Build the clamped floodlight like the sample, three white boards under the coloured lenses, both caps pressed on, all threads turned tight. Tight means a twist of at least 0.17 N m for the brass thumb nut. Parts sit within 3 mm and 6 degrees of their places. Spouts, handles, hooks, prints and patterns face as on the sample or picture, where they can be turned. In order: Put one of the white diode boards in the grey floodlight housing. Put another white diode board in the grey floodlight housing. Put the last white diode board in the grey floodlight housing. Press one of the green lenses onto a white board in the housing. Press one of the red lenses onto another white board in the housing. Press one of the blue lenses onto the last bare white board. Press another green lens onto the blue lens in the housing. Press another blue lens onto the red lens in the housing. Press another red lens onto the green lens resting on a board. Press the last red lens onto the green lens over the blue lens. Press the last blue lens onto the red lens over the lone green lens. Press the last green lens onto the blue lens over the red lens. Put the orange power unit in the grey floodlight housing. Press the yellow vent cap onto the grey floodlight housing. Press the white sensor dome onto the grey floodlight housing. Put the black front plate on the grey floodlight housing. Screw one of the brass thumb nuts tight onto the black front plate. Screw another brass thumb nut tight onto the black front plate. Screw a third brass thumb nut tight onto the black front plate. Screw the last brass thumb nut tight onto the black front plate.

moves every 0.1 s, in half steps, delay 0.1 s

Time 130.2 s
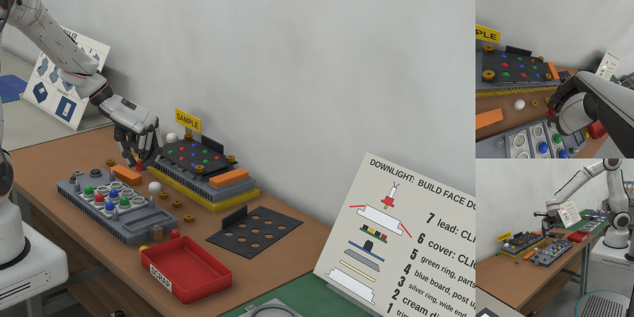C525 R437694675502600501600498492015t522546676i534582678m509583678r486561580l469559573e380569593

R397516507499514502500
R427540505499510502500
R460558504499508504500
R484554500
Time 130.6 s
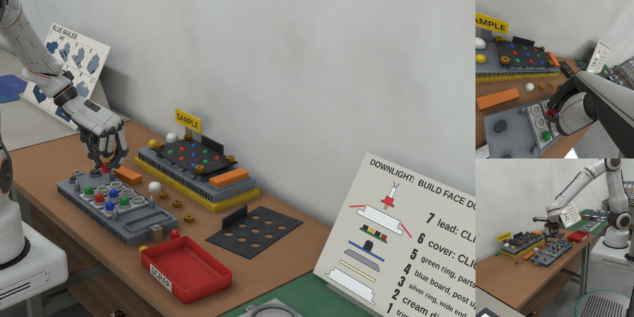C525 R416698677503600500598498482015t522546676i534582678m509583678r486561580l469559573e375570598

R496532499500502502500
R501514498
hold
R501498498500500502500
